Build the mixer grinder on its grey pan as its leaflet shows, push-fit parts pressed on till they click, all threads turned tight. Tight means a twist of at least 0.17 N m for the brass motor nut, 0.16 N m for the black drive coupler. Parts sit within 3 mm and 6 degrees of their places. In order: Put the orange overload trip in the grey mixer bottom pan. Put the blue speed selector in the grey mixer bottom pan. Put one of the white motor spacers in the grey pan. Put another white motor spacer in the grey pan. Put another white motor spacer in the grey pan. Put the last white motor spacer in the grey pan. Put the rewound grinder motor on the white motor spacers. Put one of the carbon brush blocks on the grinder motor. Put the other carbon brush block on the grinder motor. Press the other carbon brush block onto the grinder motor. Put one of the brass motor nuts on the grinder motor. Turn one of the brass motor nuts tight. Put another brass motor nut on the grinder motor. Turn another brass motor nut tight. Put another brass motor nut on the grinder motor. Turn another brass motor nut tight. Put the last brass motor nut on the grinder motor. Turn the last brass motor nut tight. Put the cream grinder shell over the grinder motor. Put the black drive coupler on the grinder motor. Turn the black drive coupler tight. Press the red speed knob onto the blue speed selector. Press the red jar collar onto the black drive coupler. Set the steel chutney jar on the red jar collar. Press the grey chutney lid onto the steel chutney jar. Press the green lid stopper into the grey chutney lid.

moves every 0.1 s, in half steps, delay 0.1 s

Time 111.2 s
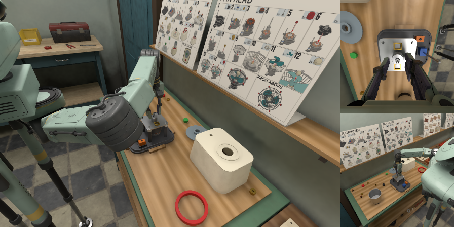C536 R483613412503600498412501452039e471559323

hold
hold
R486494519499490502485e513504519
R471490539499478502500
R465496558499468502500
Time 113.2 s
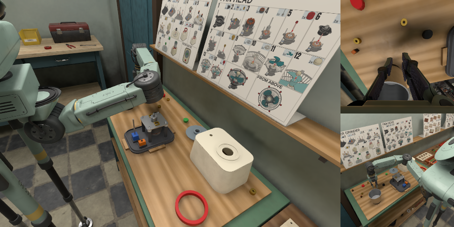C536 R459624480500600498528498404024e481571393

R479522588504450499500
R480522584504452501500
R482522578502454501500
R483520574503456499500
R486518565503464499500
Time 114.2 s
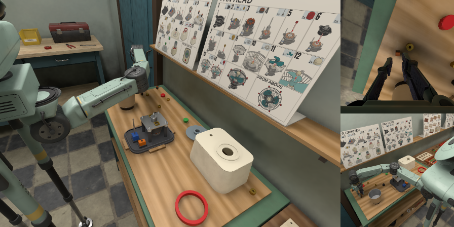C536 R450635513500600499581500442024e464580424

R502500501
hold
hold
hold
R504516501500506500500
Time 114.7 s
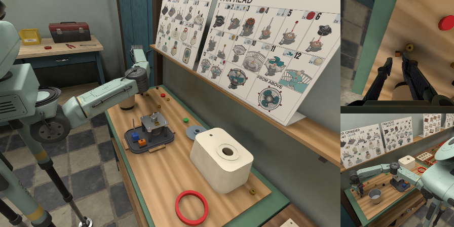C536 R450635513500600500581500442024e465580424

R505534504499510502500
R503542503
R501534503500502500500
R500520500
hold
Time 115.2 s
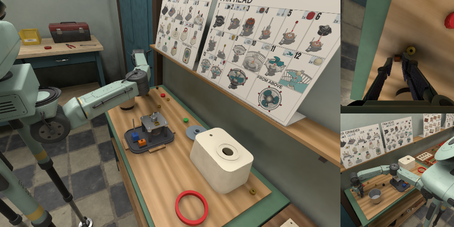C536 R451643514500600500578500438024e465584424

hold
hold
R500500500500500500483
hold
hold
hold
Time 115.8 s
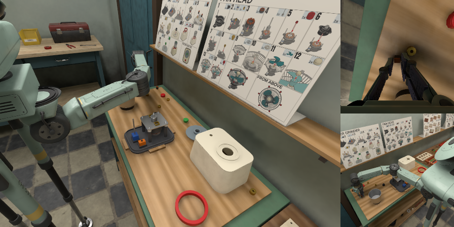C536 R451643513500600500579500438014e465584424

hold
hold
hold
hold
R500492500
R500478500
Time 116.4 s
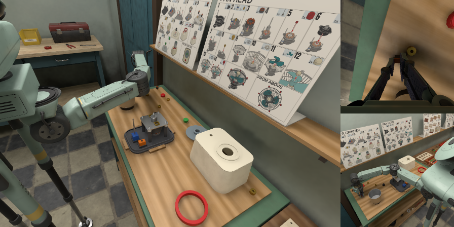C536 R451643514500600500579500438013e465584424

R506466481500510500500
R514460450500528500500e535484454
R524458417500546500500
R530458396499558502500
R533460382497566501500
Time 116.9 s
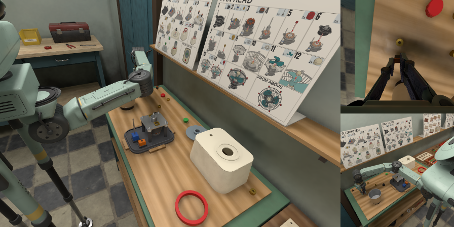C536 R454635504500600501566500425013e472580416

R534462377497574501500
R533462374497578501500
R532464376497580503500
R535466373497582501500
R535466373497582501500
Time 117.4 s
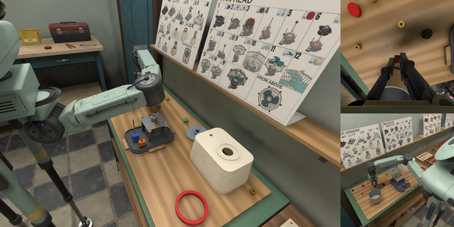C536 R464624470500600501499501400013e485569378

R535468373497582501500
R534468377497578501500e489474375
R534468377497576501500
R534470379499572502500
R531474388499566502500
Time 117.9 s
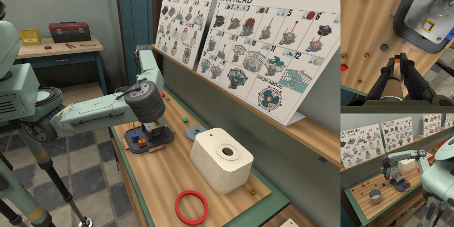C536 R473615438501600501435501424013e481562344

R527478401497556501500
R519490433497538501500
R510502469
R502508492
Re504508501
